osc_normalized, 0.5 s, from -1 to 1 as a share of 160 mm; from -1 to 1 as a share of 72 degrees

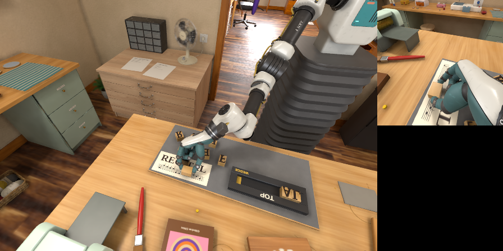R 587 -593 39, 57 -7 -82, -12 -99 -1, 16, tips 15 24 124, 15 68 125, 7 44 69, -10 40 61, -21 40 55. Base. Camera 908 -552 559, -70 -9 -70, -15 99 2

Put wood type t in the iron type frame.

[-0.073, 0.225, 0.271, -0.010, 0.153, 0.027, 0.97, 0.000, 0.000, 0.000, 0.000, 0.000, 0.000, 0.001, 0.001, -0.027, 0.001, 0.006, -0.024, -0.003, -0.001, -0.009, 0.000, 0.000, 0.000]
